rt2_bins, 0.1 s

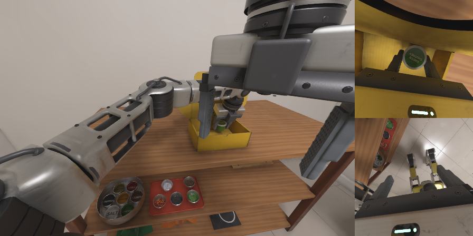R 274 54 232, 0 0 -100, 0 -100 0, 110. L 635 179 43, 24 24 -94, 70 -72 0, 50. Base. Head 36 27. Camera 115 54 335, 73 52 -45, 58 -81 0

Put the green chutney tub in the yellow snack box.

0 128 128 128 128 128 128 0 128 128 123 128 128 128 143 128 128 128 128 128
